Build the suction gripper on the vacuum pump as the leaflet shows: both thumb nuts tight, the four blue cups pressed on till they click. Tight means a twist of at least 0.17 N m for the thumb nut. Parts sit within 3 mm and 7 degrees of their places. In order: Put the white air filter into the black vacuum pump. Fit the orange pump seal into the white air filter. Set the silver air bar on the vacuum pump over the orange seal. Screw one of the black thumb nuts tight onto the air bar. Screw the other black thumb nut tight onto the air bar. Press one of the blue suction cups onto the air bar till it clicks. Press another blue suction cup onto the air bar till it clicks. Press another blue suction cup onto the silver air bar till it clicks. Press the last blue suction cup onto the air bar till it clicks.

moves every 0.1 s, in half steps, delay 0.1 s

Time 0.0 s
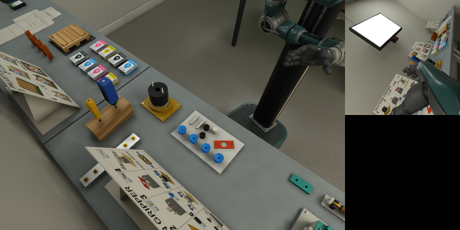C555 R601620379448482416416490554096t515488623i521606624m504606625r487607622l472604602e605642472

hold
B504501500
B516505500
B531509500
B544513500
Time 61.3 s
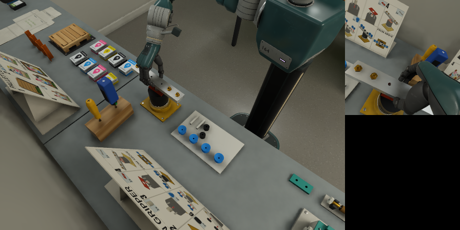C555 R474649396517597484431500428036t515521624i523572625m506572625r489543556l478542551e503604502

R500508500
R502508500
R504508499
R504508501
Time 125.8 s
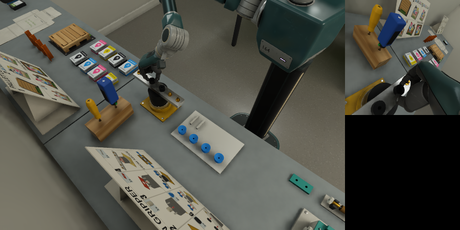C555 R469653401500600501403499526011t515528624i515563625m507545563r490542556l478541551e490584474

R502500498500580500500
R504500499500604500500e484498421
R504500499500618500500t504514497e491486416
R504500499500620500500e498476423
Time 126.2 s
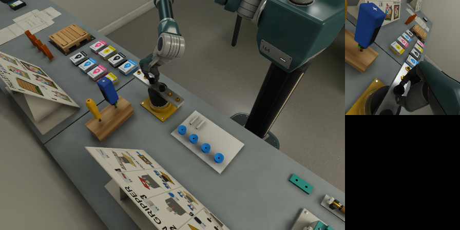C555 R469653401500600500427500569010t512529624i515563625m507545562r490542556l478541551e487583462

R502500498500620500500e500480436
R502500498500620500500
R502500498500620498500
R502500498500620498500e493524491
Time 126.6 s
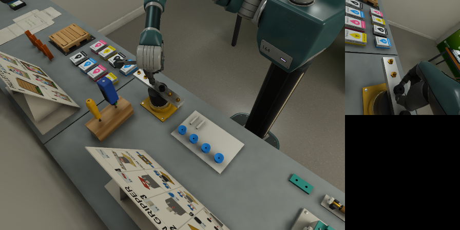C555 R469653401499600500501500600009t513530624i515563626m507545562r490542556l478541551e487580450

R502500500500620498500
R502498500500622500500
R502498500500622500500
R500498500500620500500
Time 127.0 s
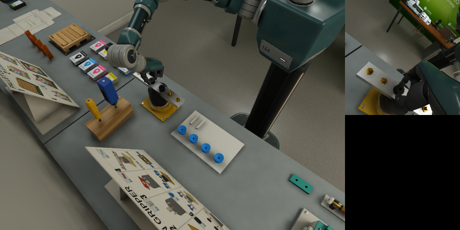C555 R469653400500600500574500568009t514530624i515563626m507545562r490542556l478541551e486585451

R500498500498620500500
R502498500498620500500t504513496
R502498502498622500500
R502498502500622500500
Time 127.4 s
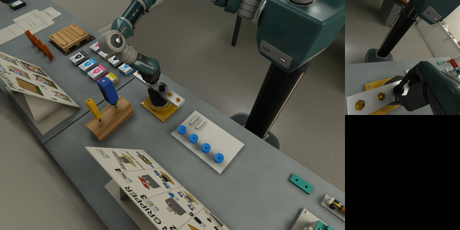C555 R469653400499600501600501492009t514530624i515563626m507545562r490542556l478541551e487588464

R502498502498622500500e535502603
R502498502498620500500e541510602
R502496502498616500500
R502496502498610500500
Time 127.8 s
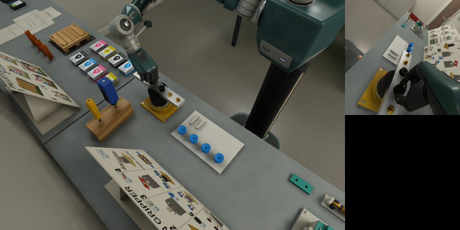C555 R469654400499600501561501421009t514530624i515563626m507545562r490542556l478541551e493588484

R504496501498576500500
R504496499498536500500
hold
Rt505513496
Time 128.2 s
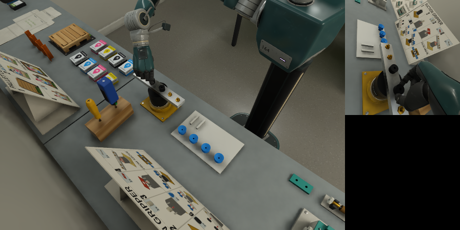C555 R469653400500600500513500401009t514530624i515563626m507545562r490542556l478541551e499590495

hold
R504496501500496502500t503508498i501492497
R506496501500486502500t500502500i500499500e496516499
R504498501500464500500t499499500i500501500
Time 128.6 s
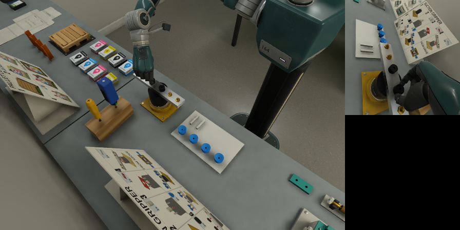C555 R468653400500600500513500401010t515529624i515563626m507545562r490542556l478541551e499590495

R504498501500430500500t500499500i500501500
R504498499500400500500t500498500i500501500
R504500499500388500500t500497500i500501500
R504500499500386500500t500496500i500505500m500499503r500499502l500499502
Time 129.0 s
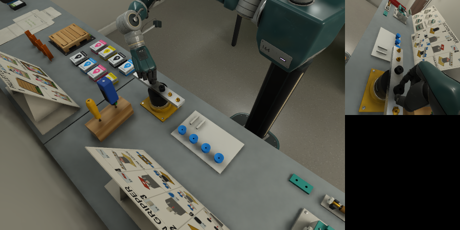C555 R469653401499600500553501415012t514528624i515566626m507545562r490542556l478541551e494592487

R504500499500386500500m500499504r500499504l501497503
R504500499502386500500i500503499m499500506r500497505l500498505e471490395
R504500501502388502500t501499500m499500506r500499506l500499503
R504500501502388502500m500500506l500500502e487484412
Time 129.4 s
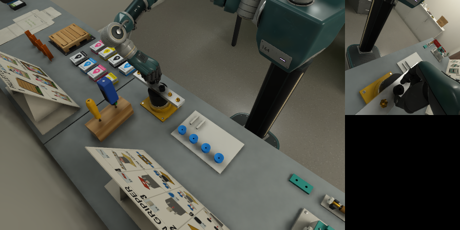C555 R469653400500600499598500478018t514524624i515570626m507544567r490541560l479539555e487591469

R504500502502386502500m500499504r500501503l501500502
R502500502502386502500m500499503r500500502
R502500502502386502500m500500502r500500502l500500502e500482450
R502500502502388502500l500500502e505468460
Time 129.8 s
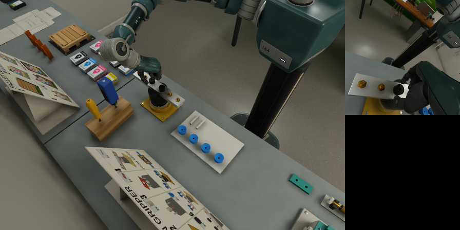C555 R469653400500600499585500553018t515524624i515571625m506543573r490540564l479539558e485589454

R502498502502388502500e510456471
R502498502502386502500
R502498502502386502500e509468505
R502500502500388502500
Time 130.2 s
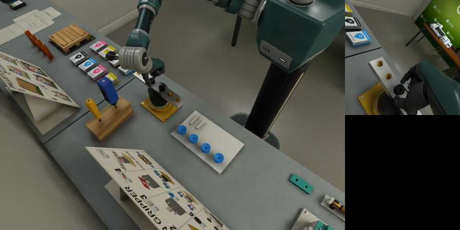C555 R469653401500600500523500597018t515524624i515571625m506544574r490540566l479539559e486582449

R502500500500388502500
R502500500500388502500
R502498500500388500500
R502498500500388500500
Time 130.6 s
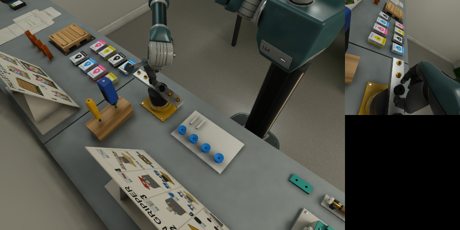C555 R469653401500600500447500585018t515524624i515571625m506544574r490540566l479539559e488578456

R502498498500388502500
R502498498500388502500
R502500498500388500500e527552618
R502498500498388500500
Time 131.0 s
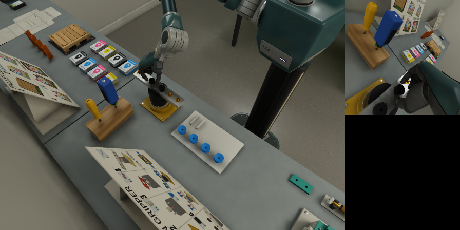C555 R469653401500600500403500523018t515524624i515571625m506544574r490540566l479539559e491580474

R500498500498390500500
R500496498498394502500
R500498498498402502500
R502498498498410500500
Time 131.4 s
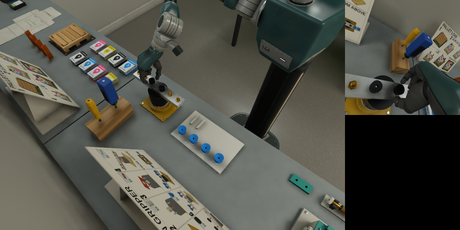C555 R469653401500600501414501450018t515524624i515571625m506544574r490540566l479539559e499590494

R500498500496434499500
R500498500496468499500
hold
R502498498
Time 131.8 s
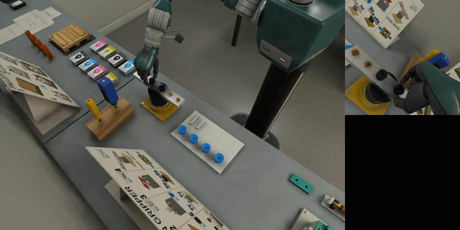C555 R468653401499600500445500416018t515524624i515571625m506544574r490540566l479539559e503595500

hold
Rt500503500i500498500
Rt500505500i500497500
R504498499502500500500i500497500
Rt500504500i500496500
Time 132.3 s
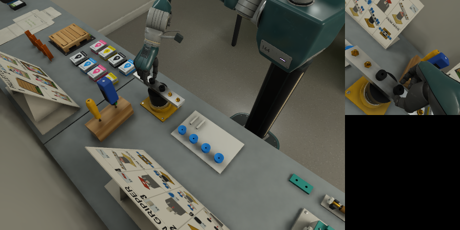C555 R468653400500600500445499416015t515526624i515569625m506544574r490540566l479539559e503595500

Rt500499500
Ri500496500
Ri500496500
Ri500496500
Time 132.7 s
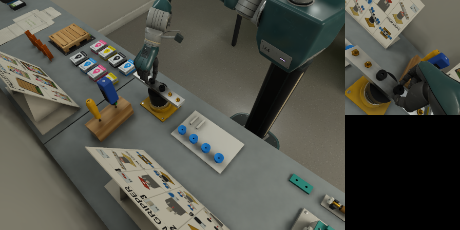C555 R469653400499600500445500416013t515526624i515565625m506544574r490540566l479539559e502594500

Rt500502500i500499500
Rt501507499i501495499m500500499r500500499l500500499
Rt501513497i502490497m500500497r500500497l501500497
Rt501514496i502487495
R504500499500504500500m500500497r500500497l501501497
R504500501500524500500t502514497i502486496m500500497r500500497l501501498
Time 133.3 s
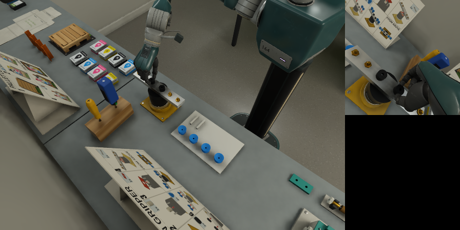C555 R469653400500600500445500416009t515529624i516563625m507544571r490540563l479539557e502594500

R504500501500550500500m500500497l500500498
R504500501500576500500m500500497r500500497l500500498e481500473
R504500499500594500500
R504502499500608500500t502513496m500500497r500501497l500501498
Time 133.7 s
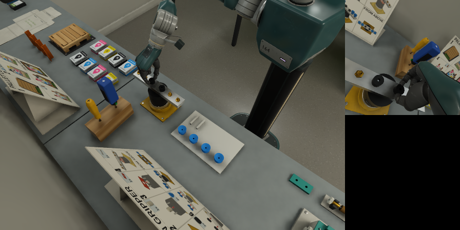C555 R469653401500600500418500443009t514530624i516563625m507544567r490540560l479540554e501594498

R504502499502616500500
R504502499502620500500m500500497l500501498
R504502499502620498500m500501498r499501498e460472386
R504500501502620498500
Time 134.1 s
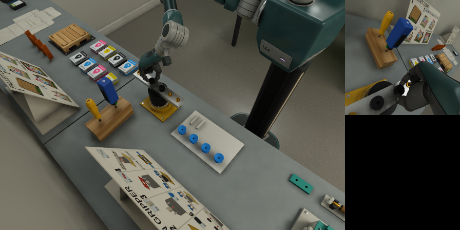C555 R469653401500600499402500519009t514529624i516563625m507544564r490541557l478541552e491589480

R504500501502620498500e477486394
R504500499502620498500
R504500499502620498500e488504422
R504500499502620498500
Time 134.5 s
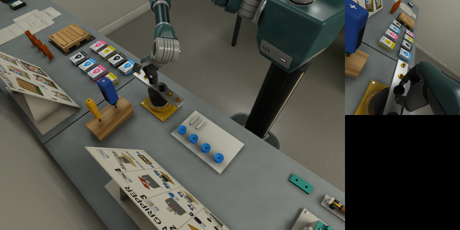C555 R469653401499600499447500585010t514529624i516563625m507545563r490542556l478541551e486586461

R504500499502620498500t504514496m500500499r500501499l500501500e494514455
R504500499500620498500
R504500499500622498500e498512488
R504500497498622500500
